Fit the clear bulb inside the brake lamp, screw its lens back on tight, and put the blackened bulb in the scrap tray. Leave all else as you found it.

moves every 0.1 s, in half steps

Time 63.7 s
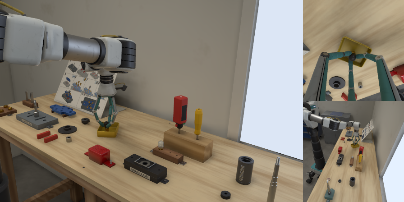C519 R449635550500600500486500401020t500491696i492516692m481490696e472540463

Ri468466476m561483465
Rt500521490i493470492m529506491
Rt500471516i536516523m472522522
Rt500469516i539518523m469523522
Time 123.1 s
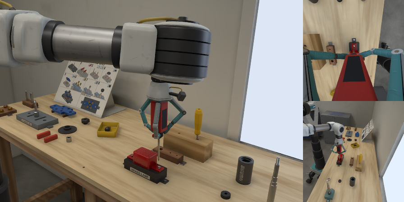C519 R505609462500600500406500467026t500481666i518510667m483509667e508522372

R502510490
R503516488
R501516494
R499514497
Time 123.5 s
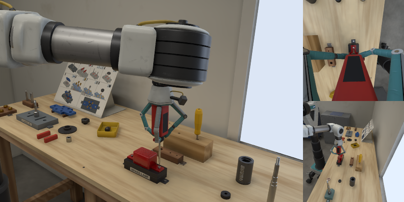C519 R506612460500600500406500467026t500481666i518510667m483509667e507523370

R497512501
R496510500
R496508500
R496510500
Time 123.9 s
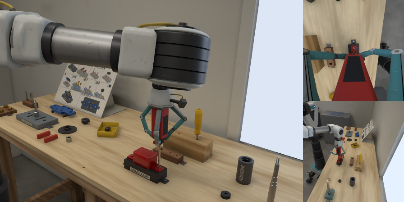C519 R506614460500600500406500467026t500481666i518510667m484509666e507524371

R496510500
R498510499
R498510499
hold
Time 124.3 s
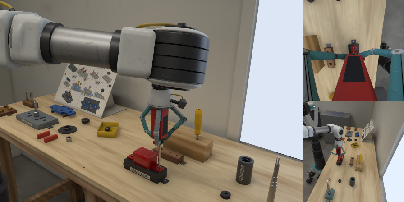C519 R506615460501600500406500467026t500482666i518510667m484510666e507524371

hold
R496508498
hold
hold
